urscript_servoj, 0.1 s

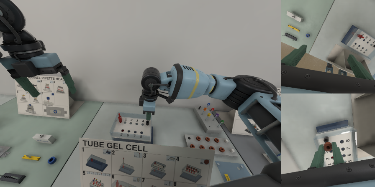R joints 110 30 -87 104 -88 93 0, 457 -106 1030, 0 -1 -100, -96 28 -1, 21. L joints 123 42 -74 95 -76 115 -123, 470 239 1213, 0 0 -100, 0 -100 0, 110. Torso joints 470. Base. Camera 157 -14 1404, 79 -13 -60, -17 -99 0
servoj([1.9147, 0.5191, -1.5235, 1.8105, -1.5382, 1.6314, 0.0034]) # right
rq_move(207) # right
servoj([2.1431, 0.7374, -1.2862, 1.6495, -1.3259, 2.0016, -2.1475]) # left
rq_move(0) # left
set_torso([0.470])
set_base([0.000, 0.000, 0.0000])

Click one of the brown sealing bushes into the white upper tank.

servoj([1.8747, 0.4435, -1.5725, 1.7429, -1.5863, 1.5704, 0.0099]) # right
rq_move(255) # right
servoj([2.1378, 0.7373, -1.2883, 1.6504, -1.3271, 1.9982, -2.1474]) # left
set_torso([0.471])
set_base([0.000, 0.000, 0.0001])
